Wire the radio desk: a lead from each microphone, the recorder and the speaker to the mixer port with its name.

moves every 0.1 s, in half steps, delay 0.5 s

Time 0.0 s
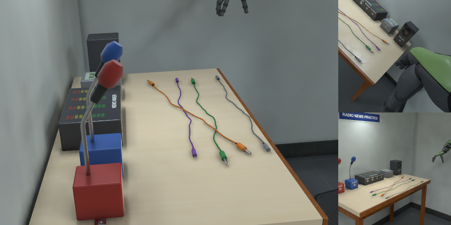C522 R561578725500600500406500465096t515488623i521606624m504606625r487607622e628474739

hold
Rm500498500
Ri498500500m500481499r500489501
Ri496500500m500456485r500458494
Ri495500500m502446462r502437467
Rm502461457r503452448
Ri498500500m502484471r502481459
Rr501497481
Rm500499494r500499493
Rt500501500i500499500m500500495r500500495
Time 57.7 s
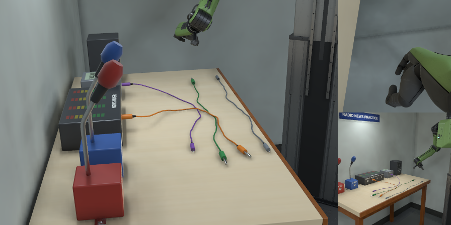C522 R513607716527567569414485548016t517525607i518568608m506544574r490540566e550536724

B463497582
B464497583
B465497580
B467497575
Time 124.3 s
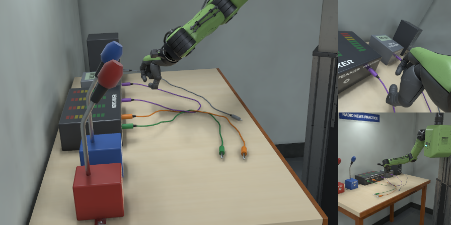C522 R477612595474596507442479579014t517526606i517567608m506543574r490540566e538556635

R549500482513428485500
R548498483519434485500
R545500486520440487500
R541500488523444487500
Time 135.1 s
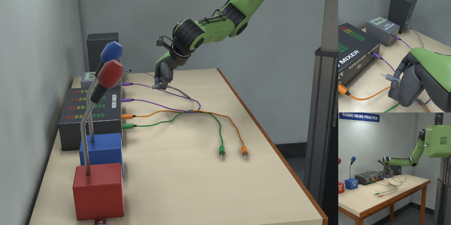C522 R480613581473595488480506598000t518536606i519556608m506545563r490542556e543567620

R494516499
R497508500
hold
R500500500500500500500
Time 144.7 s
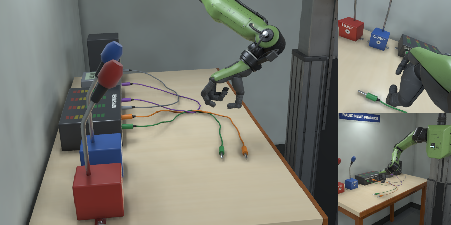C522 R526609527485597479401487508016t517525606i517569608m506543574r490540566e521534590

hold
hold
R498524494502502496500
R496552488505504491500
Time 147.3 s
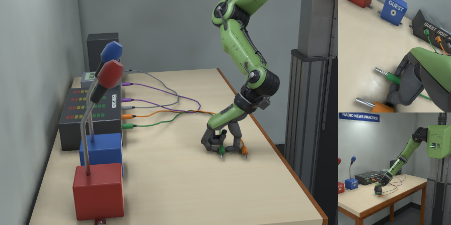C522 R525638523499600490401500510008t517530606i518564608m506543574r490540566e539559591

Rt502512493i503487492m500500497r500500497
Rt503517489i504483488m500500497
Rm500500497r500500497
R500496500t502518491i501482489m500500497r500500497
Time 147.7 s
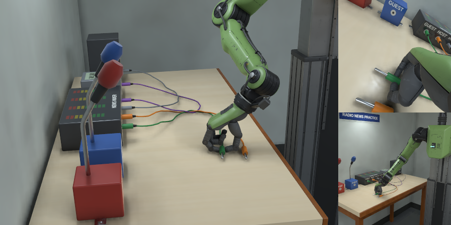C522 R525638523499600490401500510004t517532607i518559609m506543574r490540566e539559591

R500490500498500501500m500500497r500500497
R500478500497500502500t502517491m500500497r500500497
R500464500496500505500
R508444494492504506500i503482488m500500497r500501497
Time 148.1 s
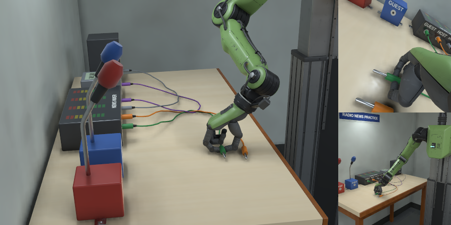C522 R525638523499600490401500510001t518534605i519557607m506543571r490540563e539559591

R519424485486514508500
R533414474481528508500m500500497r500501498
R545414463475540504500
R546426462474540500500m500501498r500501499
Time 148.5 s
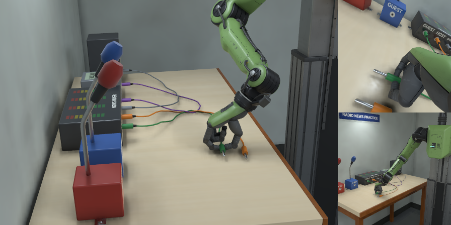C522 R525635523497599489401498510001t517534606i520557608m506543567r490540560e537556592

R538444468478532497500
R522466480486520498500
R508486491494510499500
hold
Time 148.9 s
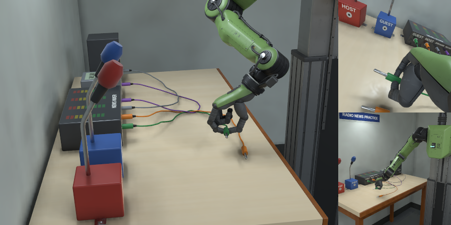C522 R530619519490597479403495524001t517534606i518557608m506543564r490542557e535555588

hold
hold
hold
hold
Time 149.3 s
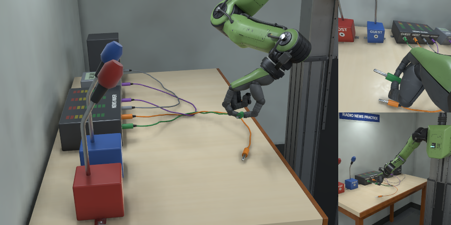C522 R536608513485594468410501544001t517534606i518557608m506544563r490542556e538559584

B505500493
B513500480
R502500499 B523499464
R500502497 B531499450
B539498440
B544497432
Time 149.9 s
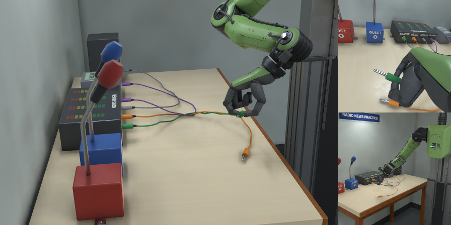C522 R536608512485594468410501544001t517534606i518557608m506544563r490542556e538560584

R500500500 B547497426
B548497426
B548497427
B546497429
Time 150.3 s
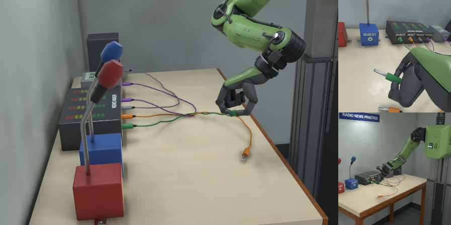C522 R527608515481594470417501556001t517534606i518557608m506544563r490542556e538559585

B541497436
B535498446
B527499460
B518499474
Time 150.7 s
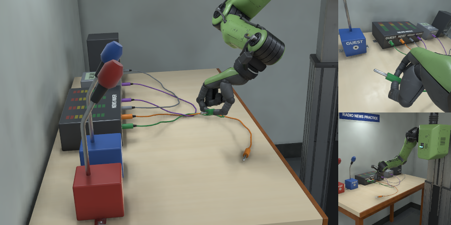C522 R513608520475594475432501573001t517534606i518557608m506544563r490542556e539559586

B508499487
R500498500
hold
Rt504517491m500501500r500501500
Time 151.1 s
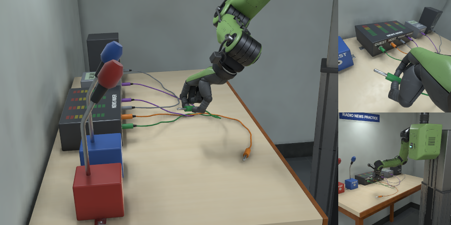C522 R502609526471594480444501583001t517534606i518557608m506544563r490542556e540559587

hold
hold
R489510486499508498500 B500500500
R477524470496516495500
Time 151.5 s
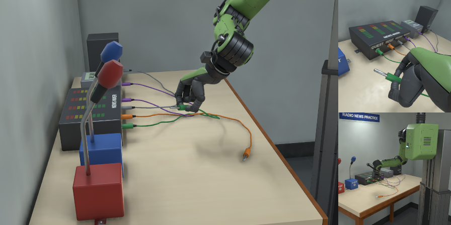C522 R501608527471594480446501584001t517534606i518557608m506544563r490542556e540560587

R464538454495526494500
R454544444495532491500
R453544443499532488500
R458542446502530486500
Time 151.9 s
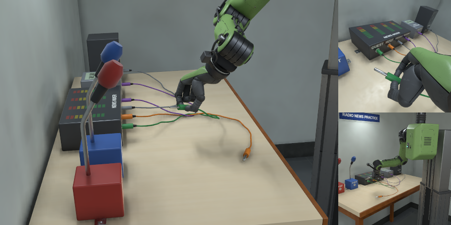C522 R501609527471594481447501585002t518534606i518557608m506545563r490543556e540561585

R464536454503528485500
R469532460506526485500
R473526468506526485500
R478522472508524484500
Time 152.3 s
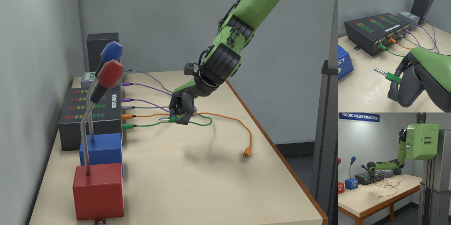C522 R493617517472595484465506593002t518534606i518557608m506545563r490543556e541570567

R485514481507518487500
R493508488505512491500
R496502495502506496500
R499500498
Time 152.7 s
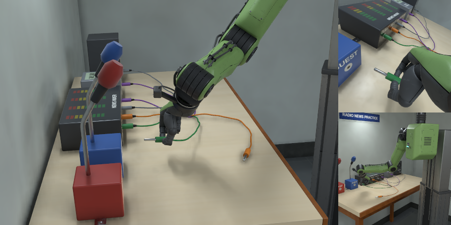C522 R485626507482598493487505599002t518534606i518557608m506545563r490543556e538570545

hold
hold
R490502500498496501500
R477506500497494500500
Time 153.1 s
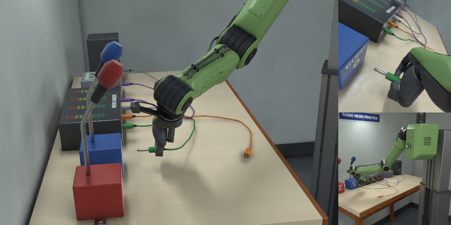C522 R483628504489599498497502600002t518534606i518557608m506545563r490543556e535568535

R469506499497494500500
R468504497497496500500
R472500496497498500500
R479500496
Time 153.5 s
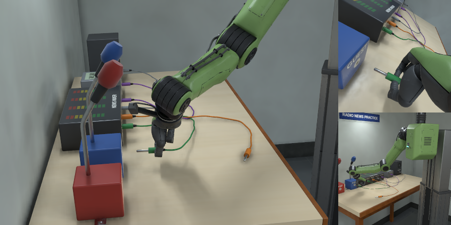C522 R482628504489599497496503600002t518534606i518557608m506545563r490543556e535568535

R483498498
R487498500498500501500
R489498499
R492500499
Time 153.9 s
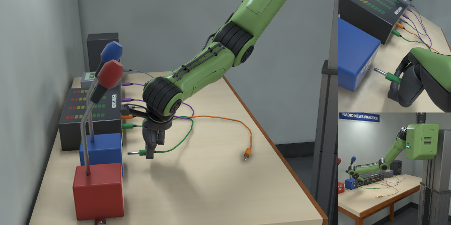C522 R475629503490599495493504600002t518534606i518557608m506545563r490543556e532565533

R494500499
hold
hold
hold
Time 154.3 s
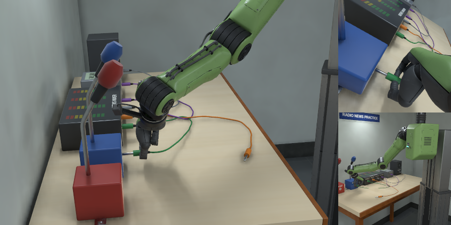C522 R473629503489599494493505600002t518534606i518557608m506545563r490543556e531563531

R500500500498498501500t504524486i506477482
Rt504525484i506476480
R500500500498498501500t504526483i507475479
R497500500
R492500499
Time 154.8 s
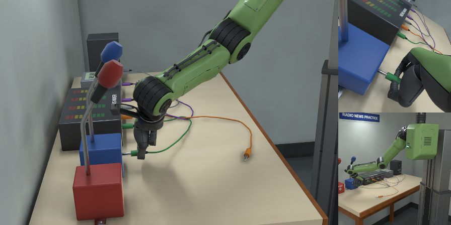C522 R472629503489599494493506600002t518534606i518557608m506545563r490543556e530563531

R486498498
R483498498498504501500
R480498498498506501500
R479498496497508500500
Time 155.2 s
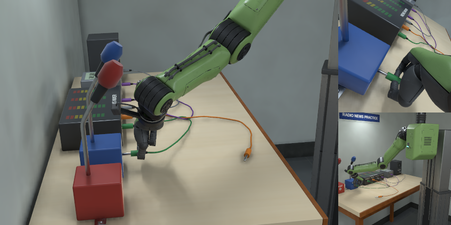C522 R472629503488599493492506599001t518535605i518557607m506545563r490543556e531563531

R479498496
R476496496497504500500
R472498496497502500500
R472498496496500501500
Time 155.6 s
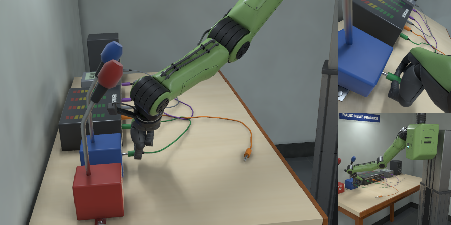C522 R469629503488599492494507600001t517535605i518557608m506545563r490543556e529561529

R475498497
Rt506525483i506474481
R478498497
hold
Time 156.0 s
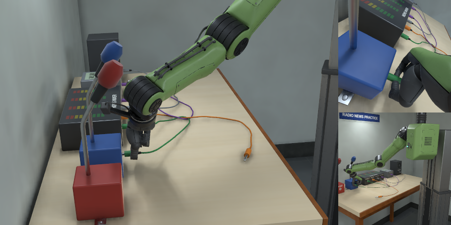C522 R466629502489599492498508600001t516535605i518557608m506545563r490543556e527558525

hold
R492498499500492500500
R501500502503488500500
R502500503
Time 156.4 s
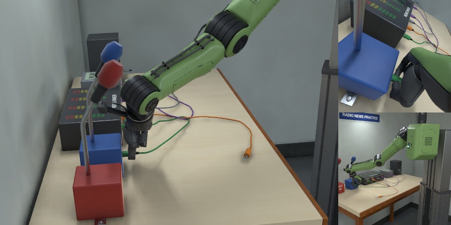C522 R466629502488599491498509600001t514536605i518558608m506545563r490543556e526557524

R501500502502496499500
hold
hold
hold
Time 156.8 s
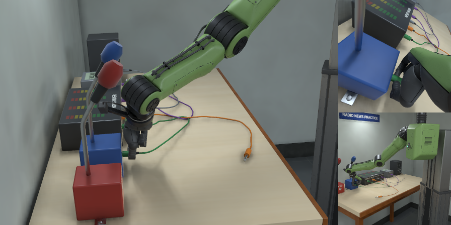C522 R466629502488599491494509599001t515536605i518558608m506545563r490543556e527559527

Rt502514492i503485491
R498500501t500501500i500499500
Rt500499500i500501500
Rt500497500i500502499
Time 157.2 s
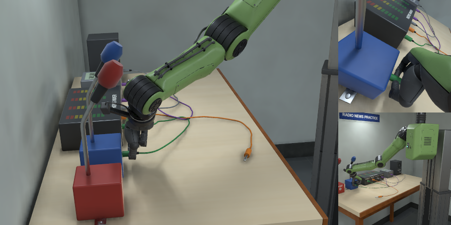C522 R466629502489599491492508599001t516535605i518558608m506545563r490543556e528560528

Rt501496499i500502499
R498500501t500492501i499508499m500499503r500499502
R500492500t501490501i499509500m500499506r500498506
R504480499501500502500t501495501i499506500m500500506r500497507
R508462501504500505500t501500500m500500506r500498506
R512446506505498509500m500499505r500499504
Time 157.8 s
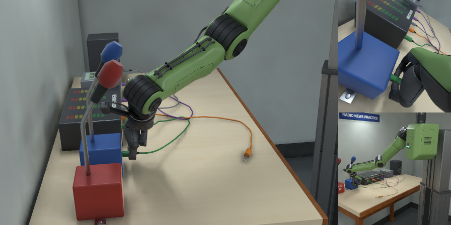C522 R466629503489599491492508599005t516532606i518560608m506545563r490543556e528560528

R521444514502492516500m500499504
R531450527500486523500
R545464551501480527500r500500501
R559474573501476527500m500500501
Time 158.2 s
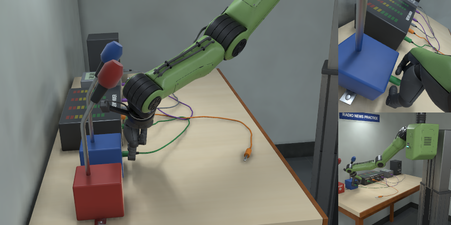C522 R466626503488599492492507599018t517524607i517569608m506545569r490540563e528561530

R570484590504476525500
R574486599506478521500
R576486601507480515500
R572486596509484511500
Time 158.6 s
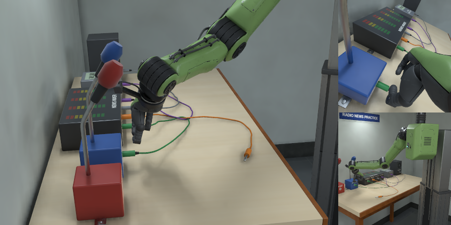C522 R471615507475596492484504599016t517525606i517569608m506543574r490540565e531565548

R557490577509488505500
R539494553507492502500
R520498525
R506500508
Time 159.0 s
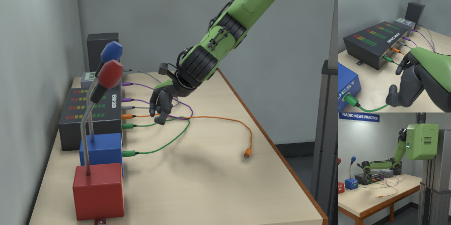C522 R485611526461591489467497594016t517526606i517569608m506543574r490540566e536561579

R502502499502500499500
hold
R500500500
hold
